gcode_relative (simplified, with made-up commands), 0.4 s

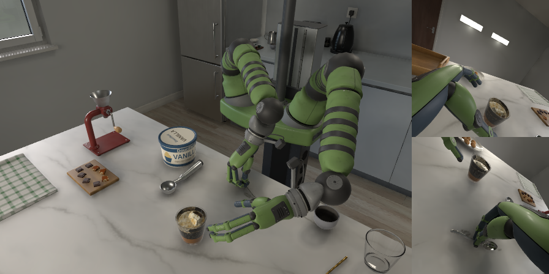R 615 279 29, -19 -1 -98, 91 -39 -17, 0, tips 15 36 146, 22 45 143, 6 47 144. L 833 388 117, 25 -82 -52, -97 -19 -16, 112, tips 15 22 142, 23 -104 144, 6 -105 144. Camera 1239 728 661, -61 -60 -52, -69 72 -3

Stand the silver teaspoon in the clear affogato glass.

T1 G91 G1 X29.2 Y2.3 Z52.2 A12.3 B-6.1 C-3.8 S0.0
T1 M100 (thumb) -0.9 1.9 -0.9
T1 M100 (index) 0.2 -1.3 -0.4
T2 G91 G1 X0.0 Y0.1 Z0.0 A0.0 B0.0 C0.0 S111.5
